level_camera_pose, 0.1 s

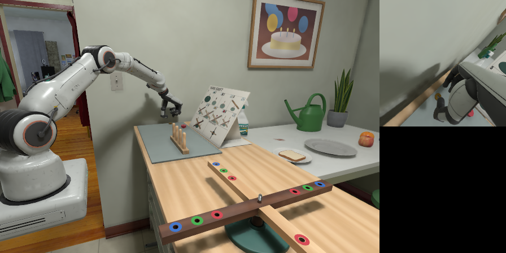R -130 318 1291, -9 99 9, 75 1 67, 20, tips 24 37 155, 24 96 157, 8 61 105, -14 57 94, -31 55 84. Base. Camera 367, 0 28 96, 100 -1 0
R468579573491599509575501567020t500500500i500500500m500500500r500500500l500500500 B500500500

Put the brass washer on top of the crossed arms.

R468580574491599510574500567020i500499500r500500499
